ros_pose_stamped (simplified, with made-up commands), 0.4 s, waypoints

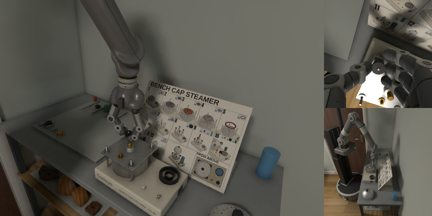R 524 37 941, 0 1 -100, 71 -71 -1, 22, tips 0 -23 176, 30 18 177, 0 23 178, -30 18 177. Base. Camera 282 -511 1342, 51 73 -45, 84 -54 7
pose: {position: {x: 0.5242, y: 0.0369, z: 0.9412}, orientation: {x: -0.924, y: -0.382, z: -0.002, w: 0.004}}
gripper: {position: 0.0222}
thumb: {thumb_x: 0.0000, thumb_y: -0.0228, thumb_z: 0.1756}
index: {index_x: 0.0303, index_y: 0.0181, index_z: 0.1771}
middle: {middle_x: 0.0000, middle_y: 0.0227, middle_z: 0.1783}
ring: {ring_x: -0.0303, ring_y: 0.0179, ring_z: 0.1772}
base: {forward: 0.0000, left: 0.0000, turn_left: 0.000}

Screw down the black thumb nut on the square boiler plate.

pose: {position: {x: 0.5246, y: 0.0375, z: 0.9405}, orientation: {x: -0.999, y: 0.033, z: 0.000, w: 0.001}}
gripper: {position: 0.0072}
thumb: {thumb_x: 0.0000, thumb_y: -0.0207, thumb_z: 0.1745}
index: {index_x: 0.0303, index_y: 0.0187, index_z: 0.1772}
middle: {middle_x: 0.0000, middle_y: 0.0179, middle_z: 0.1772}
ring: {ring_x: -0.0303, ring_y: 0.0182, ring_z: 0.1771}
base: {forward: -0.0001, left: 0.0000, turn_left: 0.000}
